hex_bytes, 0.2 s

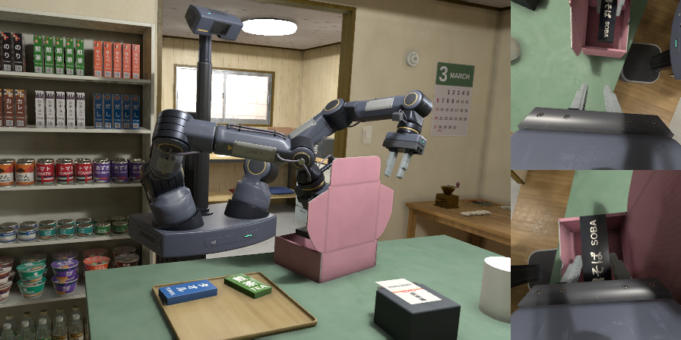R 206 300 1133, 40 86 31, 62 0 -79, 53. L 417 177 1271, -31 91 -26, -63 0 78, 30. Base. Camera 417, 1 14 99, 100 -4 0

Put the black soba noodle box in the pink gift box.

76F7FF8F9800800800894800800800800800800B96800800800
